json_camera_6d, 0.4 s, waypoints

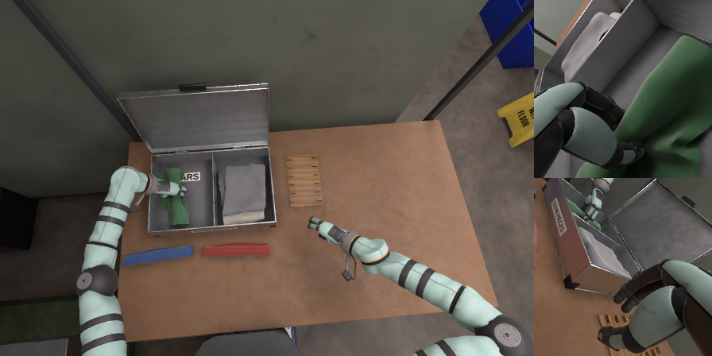R 150 160 932, -26 12 96, -71 -69 -11, 28, tips 13 19 104, 18 60 105, 3 59 105. L -312 62 1056, -1 31 95, -99 11 -5, 16, tips 14 -25 105, 18 -54 106, 3 -54 106. Base. Camera 1891, 0 -35 -94
{"right": {"position": [0.150, 0.160, 0.932], "rotation": [-0.650, 0.712, -0.265, -0.713, -0.692, -0.112], "gripper": 0.028, "thumb": [0.013, 0.019, 0.104], "index": [0.018, 0.060, 0.105], "middle": [0.003, 0.059, 0.105]}, "left": {"position": [-0.312, 0.062, 1.056], "rotation": [0.124, 0.943, -0.308, -0.992, 0.114, -0.049], "gripper": 0.016, "thumb": [0.014, -0.025, 0.105], "index": [0.018, -0.054, 0.106], "middle": [0.003, -0.054, 0.106]}, "base": [0.000, 0.000, 0.000]}

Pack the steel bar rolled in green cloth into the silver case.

{"right": {"position": [0.150, 0.160, 0.932], "rotation": [-0.650, 0.712, -0.265, -0.713, -0.692, -0.112], "gripper": 0.028, "thumb": [0.012, 0.018, 0.104], "index": [0.018, 0.060, 0.105], "middle": [0.003, 0.059, 0.105]}, "left": {"position": [-0.313, 0.064, 1.062], "rotation": [0.124, 0.943, -0.308, -0.992, 0.114, -0.050], "gripper": 0.001, "thumb": [0.014, -0.041, 0.100], "index": [0.017, -0.042, 0.102], "middle": [0.004, -0.047, 0.103]}, "base": [0.000, 0.000, 0.000]}
